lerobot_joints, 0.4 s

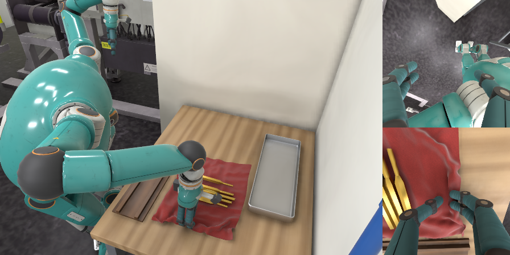R joints 91 127 -75 121 -72 74 -37, 340 -478 897, 0 0 -100, -59 -81 0, 11, tips 0 -14 145, 12 14 146, -12 14 146. L joints 103 128 -28 134 -30 112 -39, 197 328 1101, -10 -1 -99, -1 -100 1, 106, tips 0 62 145, 12 -61 146, -12 -61 146. Torso joints 386. Base. Camera 209 -950 1583, 21 77 -60, 97 -26 1
{"right_j1.pos": 91.0, "right_j2.pos": 126.7, "right_j3.pos": -75.4, "right_j4.pos": 121.5, "right_j5.pos": -72.4, "right_j6.pos": 73.9, "right_j7.pos": -37.4, "right_grip.pos": 9, "right_thumb_x.pos": 0.0, "right_thumb_y.pos": -14.2, "right_thumb_z.pos": 145.4, "right_index_x.pos": 11.5, "right_index_y.pos": 14.4, "right_index_z.pos": 146.4, "right_middle_x.pos": -11.5, "right_middle_y.pos": 14.4, "right_middle_z.pos": 146.3, "left_j1.pos": 103.5, "left_j2.pos": 128.1, "left_j3.pos": -28.1, "left_j4.pos": 133.7, "left_j5.pos": -30.2, "left_j6.pos": 112.5, "left_j7.pos": -38.8, "left_grip.pos": 84, "left_thumb_x.pos": 0.0, "left_thumb_y.pos": 62.2, "left_thumb_z.pos": 145.3, "left_index_x.pos": 11.5, "left_index_y.pos": -61.5, "left_index_z.pos": 146.1, "left_middle_x.pos": -11.5, "left_middle_y.pos": -61.3, "left_middle_z.pos": 146.3, "t1.pos": 385.9, "forward.pos": 0.0, "left.pos": 0.0, "turn_left.pos": 0.0}

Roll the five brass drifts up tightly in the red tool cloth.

{"right_j1.pos": 90.9, "right_j2.pos": 125.8, "right_j3.pos": -75.0, "right_j4.pos": 121.5, "right_j5.pos": -72.7, "right_j6.pos": 74.0, "right_j7.pos": -36.4, "right_grip.pos": 0, "right_thumb_x.pos": 0.0, "right_thumb_y.pos": -7.3, "right_thumb_z.pos": 145.2, "right_index_x.pos": 11.5, "right_index_y.pos": 8.6, "right_index_z.pos": 146.3, "right_middle_x.pos": -11.5, "right_middle_y.pos": 8.6, "right_middle_z.pos": 146.3, "left_j1.pos": 103.4, "left_j2.pos": 127.9, "left_j3.pos": -27.9, "left_j4.pos": 133.7, "left_j5.pos": -30.2, "left_j6.pos": 112.5, "left_j7.pos": -38.5, "left_grip.pos": 85, "left_thumb_x.pos": 0.0, "left_thumb_y.pos": 62.9, "left_thumb_z.pos": 145.1, "left_index_x.pos": 11.5, "left_index_y.pos": -60.9, "left_index_z.pos": 146.5, "left_middle_x.pos": -11.5, "left_middle_y.pos": -61.3, "left_middle_z.pos": 146.2, "t1.pos": 385.7, "forward.pos": 0.0, "left.pos": 0.0, "turn_left.pos": 0.0}
